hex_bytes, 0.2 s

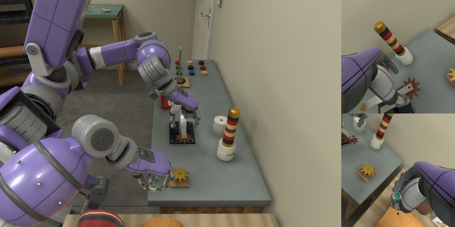R -34 483 368, 0 100 0, 97 0 23, 17, tips 15 31 124, 24 62 125, 6 63 125, -10 43 55. L 58 501 630, 0 100 1, -100 0 -2, 38, tips 15 -10 125, 15 -83 125, 6 -43 75, -10 -40 66. Base. Camera 629, 1 59 81, 100 -2 0

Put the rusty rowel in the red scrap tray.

6FD7567EC7FE8088B4FAD80080080080080080080080080080080080081D7F994B7FD80B7F99A0800800800800800800800800800800800800800800800
